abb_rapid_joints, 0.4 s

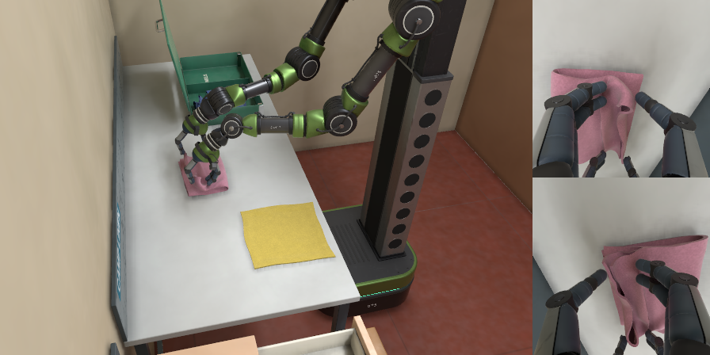R joints -17 24 63 -25 -38 -149, 710 -65 860, 24 0 -97, -97 2 -24, 40, tips 0 -29 146, 12 28 146, -12 28 146. L joints -14 20 69 -23 -40 -150, 696 100 859, 23 0 -97, 97 8 23, 39, tips 0 28 146, 12 -28 147, -12 -28 147. Torso joints 698. Base. Camera 789 1395 1953, -19 -74 -65, -97 24 1
T_ROB_R: MoveAbsJ [-17.3,24.4,63.2,-24.7,-37.7,-148.6], vmax, fine, tool0;
T_ROB_R: g_MoveTo 39.6;
T_ROB_R: Set_thumb [0.0,-28.8,145.7];
T_ROB_R: Set_index [11.5,27.8,146.4];
T_ROB_R: Set_middle [-11.5,27.8,146.4];
T_ROB_L: MoveAbsJ [-14.3,20.5,69.0,-22.8,-39.5,-149.7], vmax, fine, tool0;
T_ROB_L: g_MoveTo 39.3;
T_ROB_L: Set_thumb [0.0,28.5,145.8];
T_ROB_L: Set_index [11.5,-28.1,146.7];
T_ROB_L: Set_middle [-11.5,-27.7,146.7];
Set_torso [697.6];
Set_base [0.0,0.0,0.0];

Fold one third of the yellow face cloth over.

T_ROB_R: MoveAbsJ [-17.2,24.1,62.5,-30.5,-31.8,-143.4], vmax, fine, tool0;
T_ROB_R: g_MoveTo 39.7;
T_ROB_R: Set_thumb [0.0,-29.0,145.7];
T_ROB_R: Set_index [11.5,28.0,146.3];
T_ROB_R: Set_middle [-11.5,27.9,146.3];
T_ROB_L: MoveAbsJ [-14.0,20.4,68.2,-27.3,-33.5,-145.4], vmax, fine, tool0;
T_ROB_L: g_MoveTo 39.4;
T_ROB_L: Set_thumb [0.0,28.7,145.9];
T_ROB_L: Set_index [11.5,-28.4,146.8];
T_ROB_L: Set_middle [-11.5,-27.5,146.6];
Set_base [0.0,-0.2,0.0];
